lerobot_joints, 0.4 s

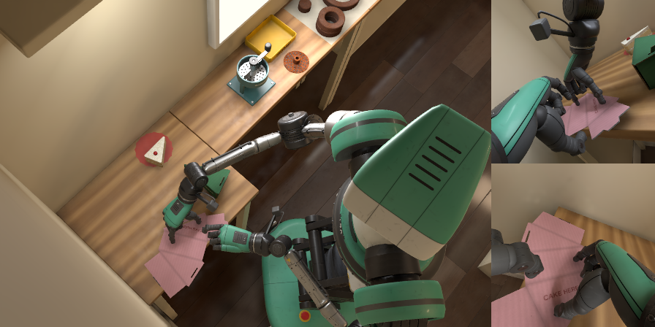R joints 29 27 -32 84 58 -59 -9, 516 -100 15, -15 25 -96, 83 56 1, 60, tips 15 -6 123, 15 93 127, 6 43 75, -10 40 67, -22 39 60. L joints 6 14 -55 109 -43 -50 58, 421 -71 58, 53 -14 -84, -80 24 -55, 41, tips 14 -8 117, 15 -86 118, 6 -43 74, -10 -40 66, -22 -39 59. Torso joints 327. Base. Camera 427 299 1635, -7 -35 -93, -100 8 4
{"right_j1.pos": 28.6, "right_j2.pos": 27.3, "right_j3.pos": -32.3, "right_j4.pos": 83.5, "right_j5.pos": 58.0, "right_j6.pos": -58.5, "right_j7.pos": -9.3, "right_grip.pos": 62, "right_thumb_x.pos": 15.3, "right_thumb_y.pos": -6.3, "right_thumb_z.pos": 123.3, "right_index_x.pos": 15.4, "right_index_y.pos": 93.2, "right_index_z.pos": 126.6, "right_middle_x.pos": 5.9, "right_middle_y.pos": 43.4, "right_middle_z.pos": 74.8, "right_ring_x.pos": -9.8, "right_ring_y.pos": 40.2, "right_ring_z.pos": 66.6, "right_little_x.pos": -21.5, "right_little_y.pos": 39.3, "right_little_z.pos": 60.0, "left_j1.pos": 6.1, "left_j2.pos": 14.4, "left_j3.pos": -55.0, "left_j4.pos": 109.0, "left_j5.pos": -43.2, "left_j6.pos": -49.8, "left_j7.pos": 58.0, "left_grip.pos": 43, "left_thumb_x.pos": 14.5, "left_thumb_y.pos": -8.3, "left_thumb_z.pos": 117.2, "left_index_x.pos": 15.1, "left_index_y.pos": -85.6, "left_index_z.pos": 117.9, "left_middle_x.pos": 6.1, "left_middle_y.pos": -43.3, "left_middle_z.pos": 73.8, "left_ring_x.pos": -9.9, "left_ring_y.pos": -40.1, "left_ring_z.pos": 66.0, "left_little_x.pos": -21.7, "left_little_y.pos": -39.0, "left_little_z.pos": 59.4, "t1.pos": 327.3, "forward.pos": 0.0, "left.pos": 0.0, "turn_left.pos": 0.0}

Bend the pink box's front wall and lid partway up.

{"right_j1.pos": 28.3, "right_j2.pos": 27.1, "right_j3.pos": -32.4, "right_j4.pos": 83.0, "right_j5.pos": 58.1, "right_j6.pos": -58.1, "right_j7.pos": -9.8, "right_grip.pos": 46, "right_thumb_x.pos": 13.5, "right_thumb_y.pos": -4.1, "right_thumb_z.pos": 123.5, "right_index_x.pos": 15.1, "right_index_y.pos": 88.7, "right_index_z.pos": 127.0, "right_middle_x.pos": 5.9, "right_middle_y.pos": 43.4, "right_middle_z.pos": 75.0, "right_ring_x.pos": -10.1, "right_ring_y.pos": 40.2, "right_ring_z.pos": 66.9, "right_little_x.pos": -21.3, "right_little_y.pos": 39.3, "right_little_z.pos": 60.1, "left_j1.pos": 24.8, "left_j2.pos": 38.4, "left_j3.pos": -57.8, "left_j4.pos": 105.7, "left_j5.pos": -13.7, "left_j6.pos": -19.3, "left_j7.pos": 51.2, "left_grip.pos": 43, "left_thumb_x.pos": 15.4, "left_thumb_y.pos": -8.3, "left_thumb_z.pos": 117.4, "left_index_x.pos": 15.2, "left_index_y.pos": -85.6, "left_index_z.pos": 118.0, "left_middle_x.pos": 6.1, "left_middle_y.pos": -43.3, "left_middle_z.pos": 73.9, "left_ring_x.pos": -9.9, "left_ring_y.pos": -40.0, "left_ring_z.pos": 66.0, "left_little_x.pos": -21.5, "left_little_y.pos": -38.9, "left_little_z.pos": 59.3, "t1.pos": 327.1, "forward.pos": 0.0, "left.pos": 0.0, "turn_left.pos": 0.0}
